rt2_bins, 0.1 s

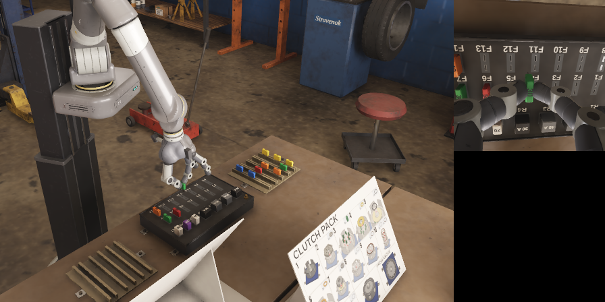R 428 -161 123, 6 10 -99, 45 89 12, 2, tips 0 -13 175, 30 96 176, 0 12 177, -30 95 176. Base. Camera 878 -1318 983, -21 83 -52, 97 26 2

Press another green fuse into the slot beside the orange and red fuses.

0 120 117 123 128 128 128 255 128 128 128 128 128 128 128 128 128 128 128 128 128 128 128
